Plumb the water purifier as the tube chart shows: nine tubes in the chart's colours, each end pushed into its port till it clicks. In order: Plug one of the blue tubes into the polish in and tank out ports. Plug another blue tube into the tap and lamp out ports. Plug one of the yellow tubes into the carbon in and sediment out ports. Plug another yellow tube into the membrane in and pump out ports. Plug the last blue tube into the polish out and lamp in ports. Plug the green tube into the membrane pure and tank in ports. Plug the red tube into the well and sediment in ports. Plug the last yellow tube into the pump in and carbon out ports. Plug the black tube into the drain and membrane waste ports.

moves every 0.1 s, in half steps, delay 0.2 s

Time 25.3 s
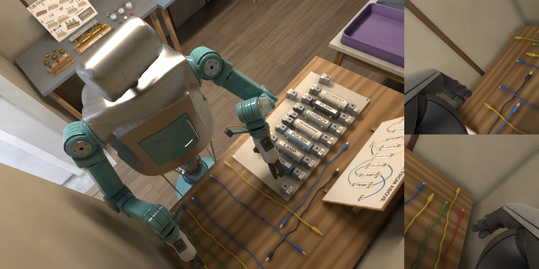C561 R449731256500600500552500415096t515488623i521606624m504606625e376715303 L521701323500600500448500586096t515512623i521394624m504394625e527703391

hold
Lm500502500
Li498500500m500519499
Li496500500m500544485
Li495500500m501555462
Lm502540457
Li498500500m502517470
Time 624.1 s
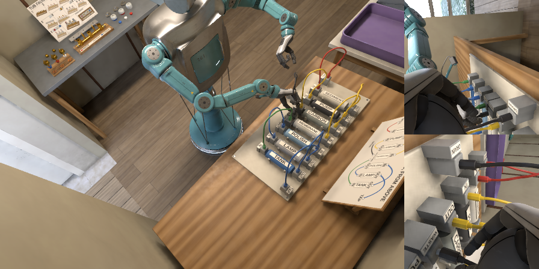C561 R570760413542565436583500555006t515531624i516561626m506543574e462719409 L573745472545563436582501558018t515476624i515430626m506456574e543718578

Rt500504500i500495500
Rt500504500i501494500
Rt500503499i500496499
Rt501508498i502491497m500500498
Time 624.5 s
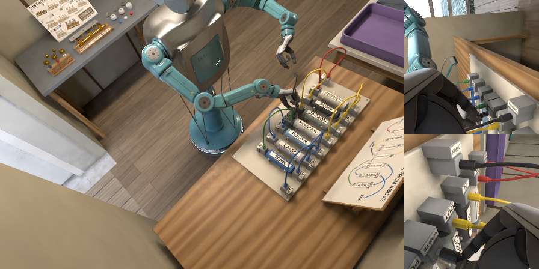C561 R570760413542565436583500555000t515536625i516556626m506543574e462719409 L573745472545563436582501558018t515476624i515430626m506456574e543718578

Rt501514496i502486495m501500497
Rm501500497
Rt501516496i502488496m500500497
Rt501517495m500500497
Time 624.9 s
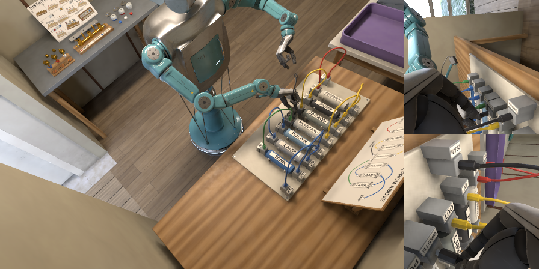C561 R570760413542565437583500555000t515535625i516552626m506543572e462719409 L573745472545563436582500558018t515476624i515430626m506456574e543718578

R499504498i502487495m500500497
R497508499m500500497
R496516499
R495522497501500502500m500500497
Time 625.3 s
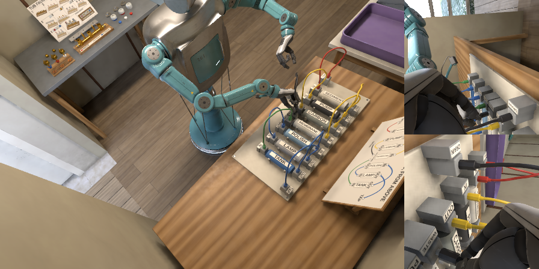C561 R570760413542565436583500555000t515537625i516554626m506543569e462719409 L573745472545563436582501558018t515476624i515430626m506456574e543718578

R492528496
R492530494
R491532492m500501498
R491534492
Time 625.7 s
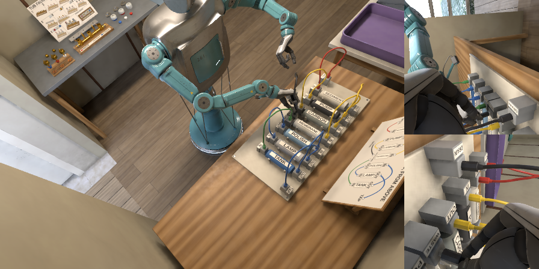C561 R570761413543564437583499556000t512538625i516555626m506543566e462720409 L573745472545563436582500558018t515476624i515430626m506456574e543718578

R493530492
R492530490
R492530490
hold
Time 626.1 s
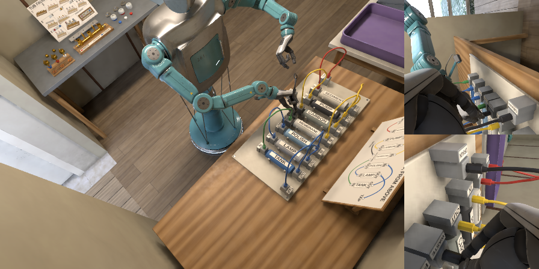C561 R569763413544564437583498556000t511539625i516555627m506544563e461722409 L573745472545563436581500558018t515476624i515430626m506456574e543718578

hold
R492528490t505511497i503486496
R493526492t505501499i501497499m500501503
R496522493t504489500i499509499m500499505
R496516495501502504500t503485500i499513499m500498508
R496506499501500502500t501486500i499514498m500499507
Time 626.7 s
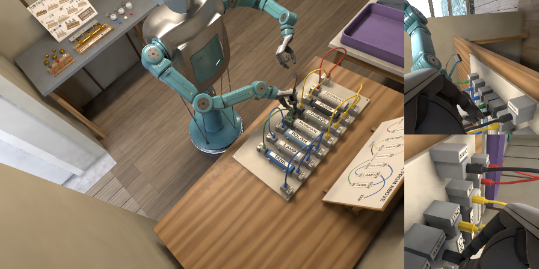C561 R569763413544564437583498556000t512539624i516556627m506545564e461722409 L573745472545563436582501558018t515476624i515430626m506456574e543718578

R498488507t500493500i500510498m500500505
R494478519499500498500i500503499
R485478524i500499500
R474474530i500498501m500500501
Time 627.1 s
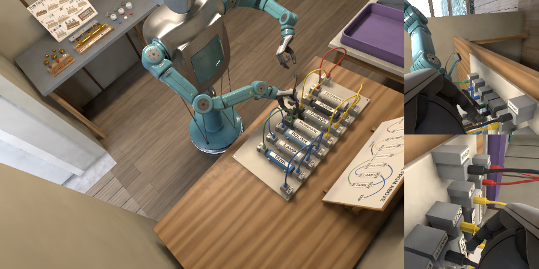C561 R568763414543564437583499556018t515524624i515572624m507543573e460722409 L573745472545563436582500558018t515476624i515430626m506456574e543718578

R463468534i500498501
R454460532e478502478
R449456523
R454456513
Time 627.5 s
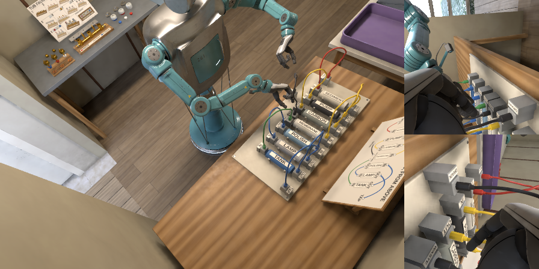C561 R563757420544564437583498556018t515524624i515570625m507543574e457724407 L573745472545563436582501558018t515476624i515430626m506456574e543718578

R460460507
R473470501
R484480497
R493490498500500500500
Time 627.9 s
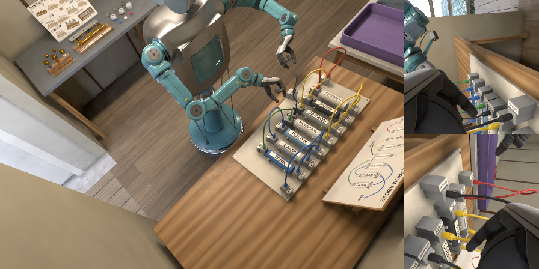C561 R552747424544564437583498556018t515524624i515570626m507543574e452723402 L573745472545563436582501558018t515476624i515430626m506456574e543718578

hold
hold
B499499500
B492499500
B480500500
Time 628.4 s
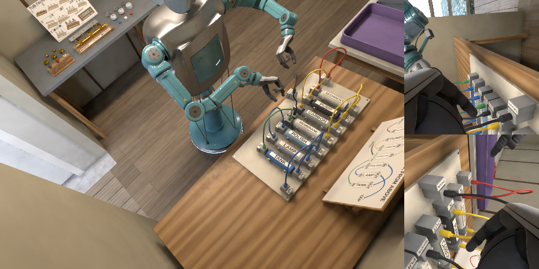C561 R551745423544564437583498556018t515524624i515570626m507543574e451723400 L573745472545563436582501558018t515476624i515430626m506456574e543718578

B466500500
B454499500
B446498500
B442498500
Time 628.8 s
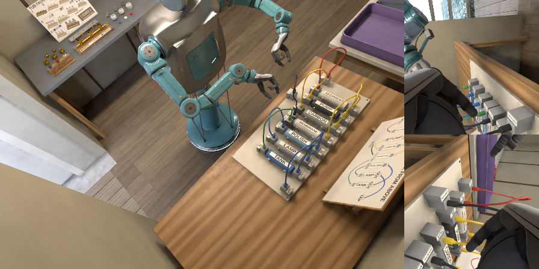C561 R543746431544564437583499556018t515524624i515570626m507543574e445723406 L566745479545563436582501558018t515476624i515430626m506456574e537718584

B443499500
R500500500 B447499500
B455499500
B467499500
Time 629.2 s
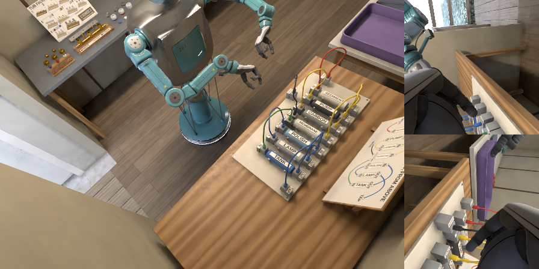C561 R524745449544564437583498556018t515524624i515570626m507543574e427723423 L547745497545563436582500558018t515476624i515430626m506456574e518718601

B481500500
L505502496500500500500
hold
hold
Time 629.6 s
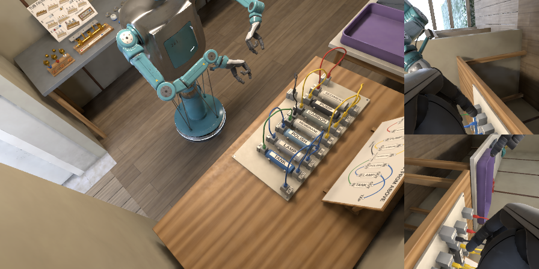C561 R515745458544564437583498556018t515524624i515570626m507543574e415723434 L537745506545563436581500558018t515476624i515430626m506456574e507718612

L498500501
hold
hold
hold
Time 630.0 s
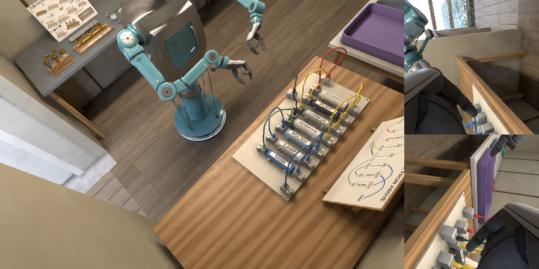C561 R515745457544564437583498556018t515524624i515570626m507543574e416723434 L538745506545563436582500558018t515476624i515430626m506456574e507718612

hold
hold
hold
hold
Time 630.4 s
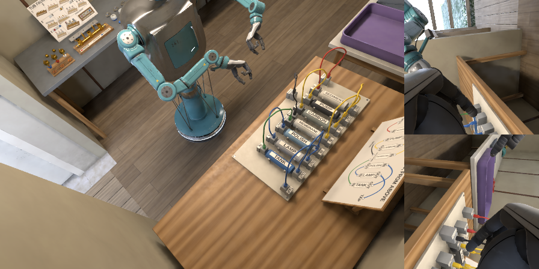C561 R515745457544564437583498556018t515524624i515570626m507543574e416723434 L538745506545563436582500558018t515476624i515430626m506456574e507718612

hold
hold
hold
hold
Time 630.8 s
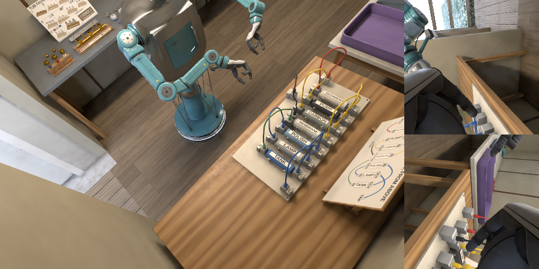C561 R515745457544564437583498556018t515524624i515570626m507543574e415723434 L538745506545563436581500558018t515476624i515430626m506456574e507718612

hold
hold
hold
hold
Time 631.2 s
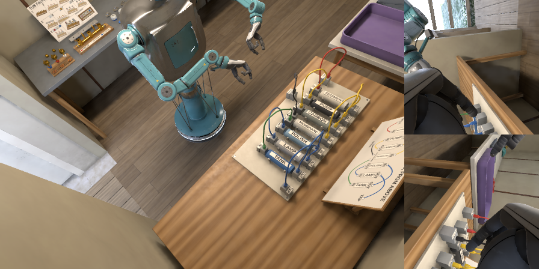C561 R515745457544564437583498556018t515524624i515570626m507543574e415723434 L538745506545563436581500558018t515476624i515430626m506456574e507718612

done
